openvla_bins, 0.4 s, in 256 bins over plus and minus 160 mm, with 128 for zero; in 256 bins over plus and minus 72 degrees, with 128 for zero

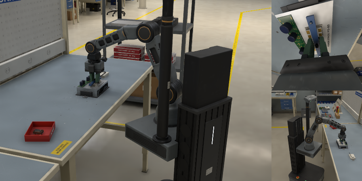R -228 -61 1928, 0 93 36, 95 11 -28, 19. Base. Camera 700, 1 -94 -35

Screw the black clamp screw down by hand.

132 123 125 128 128 128 51 128 128 128
